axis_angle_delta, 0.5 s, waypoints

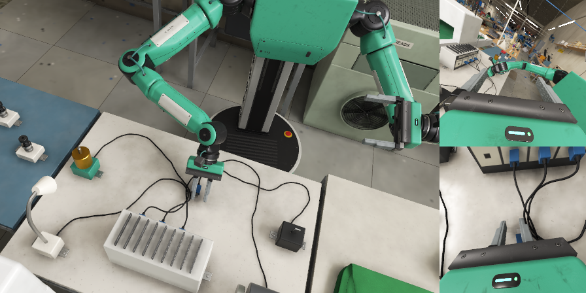R 688 -250 27, 62 -5 -78, -8 -100 0, 29. L 586 151 374, -6 -100 -8, -94 3 35, 110. Camera 1196 -248 993, -59 4 -80, -9 99 11

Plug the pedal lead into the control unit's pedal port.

right position: -3.6 -1.0 -0.9; rotation: 0.59 -0.75 0.29 0.1
left position: 0.0 0.0 0.0
